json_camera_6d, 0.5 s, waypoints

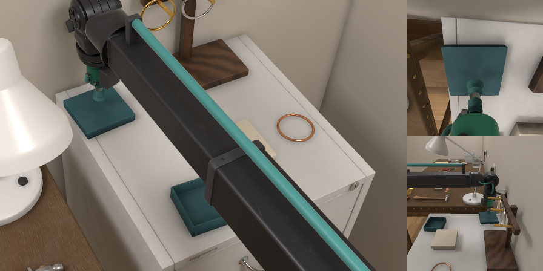R -192 -71 1248, -7 68 73, 67 -51 54, 0. Camera 921, 8 -68 -73
{"arm": {"position": [-0.192, -0.071, 1.248], "rotation": [-0.742, -0.527, 0.414, 0.666, -0.511, 0.543], "gripper": 0.000}}

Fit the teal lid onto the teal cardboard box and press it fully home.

{"arm": {"position": [-0.196, -0.050, 1.270], "rotation": [-0.742, -0.527, 0.414, 0.666, -0.511, 0.544], "gripper": 0.000}}
